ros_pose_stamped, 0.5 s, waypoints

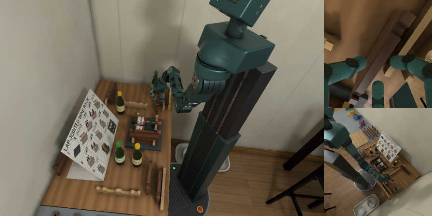R 2 -446 85, 0 0 -100, -85 52 0, 39, tips 0 -27 152, 25 14 152, -24 14 153. Base. Camera 568 420 1026, -40 -58 -71, -87 49 10
pose: {position: {x: 0.0022, y: -0.4462, z: 0.0847}, orientation: {x: 0.488, y: -0.873, z: -0.001, w: 0.001}}
gripper: {position: 0.0390}
thumb: {thumb_x: 0.0000, thumb_y: -0.0274, thumb_z: 0.1523}
index: {index_x: 0.0248, index_y: 0.0143, index_z: 0.1523}
middle: {middle_x: -0.0237, middle_y: 0.0137, middle_z: 0.1525}
base: {forward: 0.0000, left: 0.0000, turn_left: 0.000}

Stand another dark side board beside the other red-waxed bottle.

pose: {position: {x: 0.0022, y: -0.4458, z: 0.0609}, orientation: {x: 0.488, y: -0.873, z: 0.000, w: 0.001}}
gripper: {position: 0.0222}
thumb: {thumb_x: 0.0000, thumb_y: -0.0190, thumb_z: 0.1523}
index: {index_x: 0.0175, index_y: 0.0104, index_z: 0.1524}
middle: {middle_x: -0.0155, middle_y: 0.0088, middle_z: 0.1526}
base: {forward: 0.0002, left: 0.0000, turn_left: 0.000}
